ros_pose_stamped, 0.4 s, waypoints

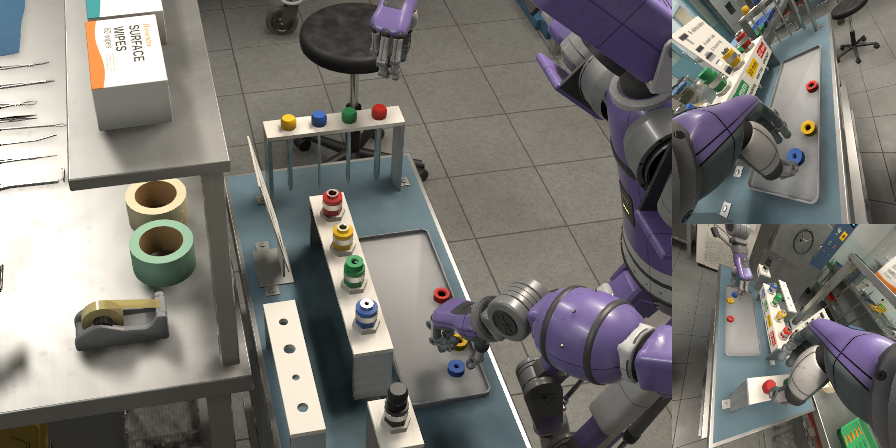R 375 -288 274, 1 -1 -100, 56 83 0, 40, tips 15 19 124, 24 74 125, 6 74 126, -9 41 66. L 377 179 49, 0 0 -100, -51 86 0, 36, tips 15 -22 124, 24 -72 125, 6 -73 125, -10 -40 66. Base. Camera 773 1155 1268, -15 -72 -68, -98 19 1
right_pose: {position: {x: 0.3749, y: -0.2882, z: 0.2741}, orientation: {x: 0.293, y: 0.956, z: -0.002, w: 0.004}}
right_gripper: {position: 0.0403}
right_thumb: {thumb_x: 0.0151, thumb_y: 0.0187, thumb_z: 0.1242}
right_index: {index_x: 0.0240, index_y: 0.0740, index_z: 0.1251}
right_middle: {middle_x: 0.0062, middle_y: 0.0742, middle_z: 0.1257}
right_ring: {ring_x: -0.0095, ring_y: 0.0406, ring_z: 0.0662}
left_pose: {position: {x: 0.3772, y: 0.1786, z: 0.0487}, orientation: {x: -0.264, y: 0.964, z: -0.001, w: 0.001}}
left_gripper: {position: 0.0357}
left_thumb: {thumb_x: 0.0151, thumb_y: -0.0216, thumb_z: 0.1242}
left_index: {index_x: 0.0241, index_y: -0.0718, index_z: 0.1251}
left_middle: {middle_x: 0.0059, middle_y: -0.0728, middle_z: 0.1255}
left_ring: {ring_x: -0.0100, ring_y: -0.0401, ring_z: 0.0661}
base: {forward: 0.0000, left: 0.0000, turn_left: 0.000}

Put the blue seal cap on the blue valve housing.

right_pose: {position: {x: 0.3749, y: -0.2883, z: 0.2735}, orientation: {x: 0.293, y: 0.956, z: -0.003, w: 0.003}}
right_gripper: {position: 0.0401}
right_thumb: {thumb_x: 0.0152, thumb_y: 0.0188, thumb_z: 0.1242}
right_ring: {ring_x: -0.0095, ring_y: 0.0406, ring_z: 0.0663}
left_pose: {position: {x: 0.3776, y: 0.1785, z: 0.0205}, orientation: {x: -0.265, y: 0.964, z: -0.001, w: 0.001}}
left_gripper: {position: 0.0356}
left_thumb: {thumb_x: 0.0145, thumb_y: -0.0224, thumb_z: 0.1242}
left_index: {index_x: 0.0241, index_y: -0.0719, index_z: 0.1251}
left_middle: {middle_x: 0.0061, middle_y: -0.0728, middle_z: 0.1255}
left_ring: {ring_x: -0.0099, ring_y: -0.0401, ring_z: 0.0662}
